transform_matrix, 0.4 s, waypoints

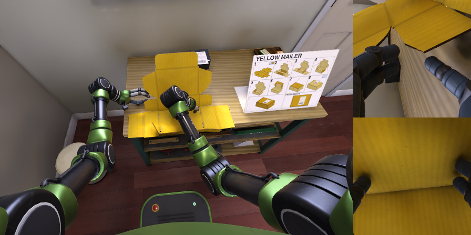R 570 -88 21, 27 3 -96, -1 100 3, 100, tips 0 -59 146, 12 58 146, -12 57 147. L 660 110 55, 12 -95 -28, -3 27 -96, 30, tips 0 24 145, 12 -23 146, -12 -23 146. Base. Head -5 59. Camera 100 -5 759, 51 -5 -86, -9 -100 0
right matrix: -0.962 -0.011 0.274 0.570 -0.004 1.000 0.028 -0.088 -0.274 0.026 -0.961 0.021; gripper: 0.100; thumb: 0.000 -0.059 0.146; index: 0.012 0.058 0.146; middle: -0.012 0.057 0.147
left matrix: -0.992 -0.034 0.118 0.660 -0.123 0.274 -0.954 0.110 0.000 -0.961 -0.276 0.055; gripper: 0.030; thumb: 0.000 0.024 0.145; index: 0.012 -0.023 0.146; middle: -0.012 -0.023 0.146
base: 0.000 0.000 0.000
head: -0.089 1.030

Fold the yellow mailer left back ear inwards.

right matrix: -0.961 -0.016 0.275 0.569 -0.016 1.000 0.004 -0.089 -0.276 -0.001 -0.961 0.011; gripper: 0.085; thumb: 0.000 -0.059 0.145; index: 0.012 0.050 0.148; middle: -0.012 0.058 0.147
left matrix: -0.987 -0.044 0.154 0.616 -0.160 0.274 -0.948 0.098 0.000 -0.961 -0.277 0.065
base: 0.000 0.000 -0.001
